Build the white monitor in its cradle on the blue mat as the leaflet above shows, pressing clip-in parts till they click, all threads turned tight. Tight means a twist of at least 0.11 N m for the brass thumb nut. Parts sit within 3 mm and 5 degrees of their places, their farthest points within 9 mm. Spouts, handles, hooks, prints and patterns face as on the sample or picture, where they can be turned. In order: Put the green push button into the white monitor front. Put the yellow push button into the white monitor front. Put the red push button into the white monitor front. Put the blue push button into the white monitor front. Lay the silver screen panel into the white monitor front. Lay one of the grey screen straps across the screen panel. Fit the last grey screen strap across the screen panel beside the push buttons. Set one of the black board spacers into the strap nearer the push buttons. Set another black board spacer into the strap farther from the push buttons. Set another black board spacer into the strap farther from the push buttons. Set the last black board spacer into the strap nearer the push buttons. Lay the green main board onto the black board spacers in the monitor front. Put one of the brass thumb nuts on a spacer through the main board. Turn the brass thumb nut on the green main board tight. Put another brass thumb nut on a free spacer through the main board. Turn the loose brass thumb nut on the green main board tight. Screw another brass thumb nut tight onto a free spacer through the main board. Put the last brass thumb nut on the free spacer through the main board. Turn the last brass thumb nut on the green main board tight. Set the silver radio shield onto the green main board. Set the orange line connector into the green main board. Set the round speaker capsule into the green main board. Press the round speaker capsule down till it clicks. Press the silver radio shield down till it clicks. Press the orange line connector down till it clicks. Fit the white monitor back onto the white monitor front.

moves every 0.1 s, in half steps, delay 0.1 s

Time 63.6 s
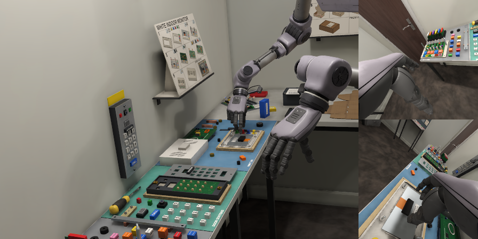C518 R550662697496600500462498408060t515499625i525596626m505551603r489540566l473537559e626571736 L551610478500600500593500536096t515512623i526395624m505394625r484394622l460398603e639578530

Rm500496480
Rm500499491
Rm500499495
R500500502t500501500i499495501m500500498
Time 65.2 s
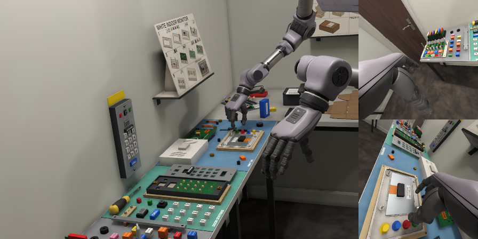C518 R548664714497600500417498444035t515512624i523580626m505543574r489540566l473537559e633568739 L551610478500600500593500536096t515512623i526395624m505394625r484394622l460398603e639578530

R498504536502536500500t500499500i500500499m500501500r500500501
R496504535500538500500t500501500i500501500m500500501r500500501
R496506537500538500500t500501500i500503501m500500501
R496504537500538500500t500501500
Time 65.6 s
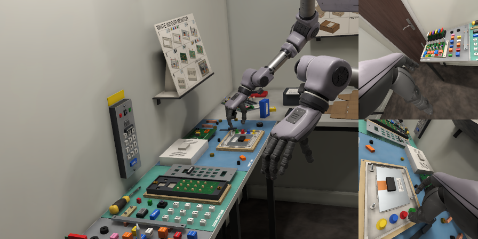C518 R548665722498600500405498469034t515512624i523579625m505544575r489540566l473537559e636569737 L551610478500600500593500536096t515512623i526395624m505394625r484394622l460398603e639578530

R496504535500536500500
R496506535500536500500
R496504535500538500500
R494504537500538500500
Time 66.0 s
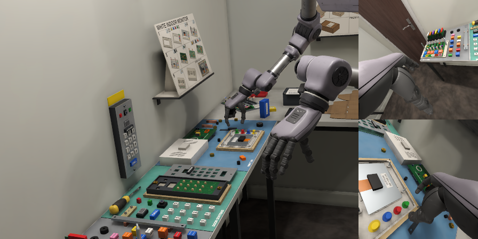C518 R547666729499600501400499495034t515513624i523579626m505544575r489540567l473537559e637570735 L551610478500600500593500536096t515512623i526395624m505394625r484394622l460398603e639578530

R494504537500538500500
R494504535498536500500
R496504535498534500500
R498506534500532498500
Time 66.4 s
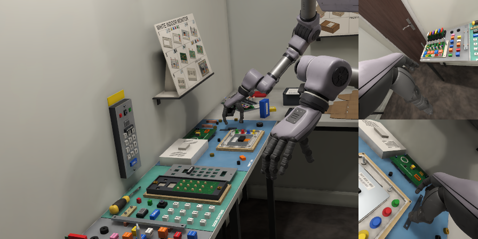C518 R546666737499600500402499522034t515513624i523579626m505544575r489540567l473537559e636571735 L551610478500600500593500536096t515512623i526395624m505394625r484394622l460398603e639578530

R497510529500528498500
R496516521500522500500
R499522510500514500500
R500528504500508500500
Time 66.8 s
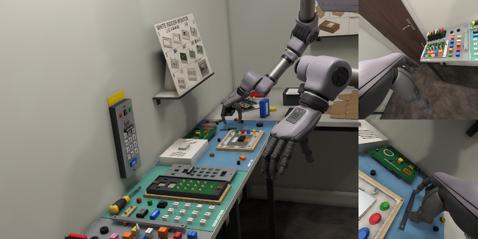C518 R545669743500600500408500540034t515513624i523579626m505544575r489540567l473537559e633573732 L551610478500600500593500536096t515512623i526395624m505394625r484394622l460398603e639578530

R500520500
R500508500
hold
hold
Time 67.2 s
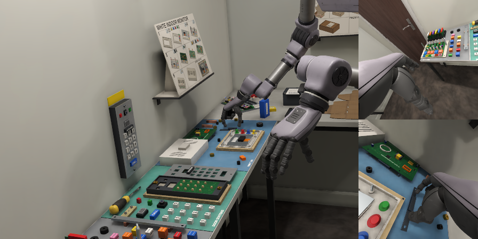C518 R545673743500600500409500542034t515513624i523579626m505544575r489540567l473537559e632575730 L551610478500600500593500536096t515512623i526395624m505394625r484394622l460398603e639578531

hold
R500508500
R500516500
R500518500
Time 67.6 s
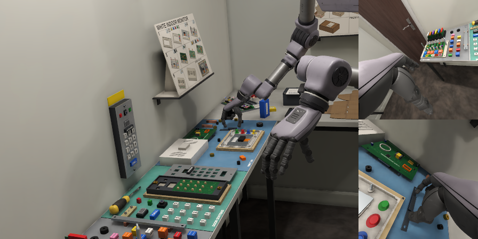C518 R545674743500600500409500542034t515513624i523579626m505544575r489540567l473537559e632576729 L551610478500600500593500536096t515512623i526395624m505394625r484394622l460398603e639578530

R498514500
R498508500
hold
Ri500501500
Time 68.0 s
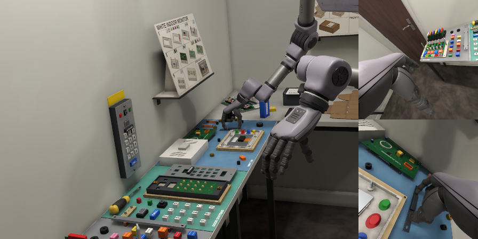C518 R545676743499600500409500542033t515513624i523579626m505544575r489540567l473537559e631577728 L551610478500600500593500536096t515512623i526395624m505394625r484394622l460398603e639578530

hold
Rt500502500i500498500
Rt500505500i500495500
hold
Rt500504500i500495500
Rt500499500i500494500
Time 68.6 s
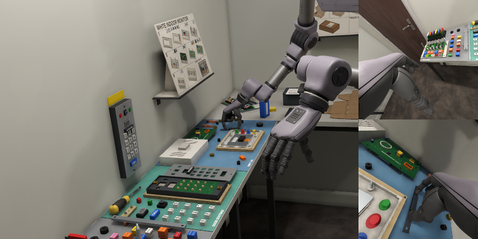C518 R545676743499600500409500542029t515516624i523576626m505544575r489540567l473537559e631577728 L551610478500600500593500536096t515512623i526395624m505394625r484394622l460398603e639578530

hold
Ri499494500
Ri499494500
Ri499494500
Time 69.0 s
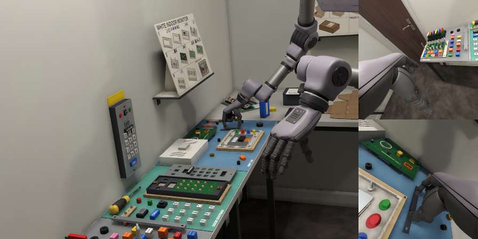C518 R545676743499600500409500542027t515515624i523570626m505544575r489540567l473537559e631577728 L551610478500600500593500536096t515512623i526395624m505394625r484394622l460398603e639578530

Rt501505500i500497499m500500499r500500499
Rt501511499i500494498m500500497r500500498l500500499
Rt501516498i499490497r500500497l500500497
R500498500t501514498i499489497m500500497r500500497
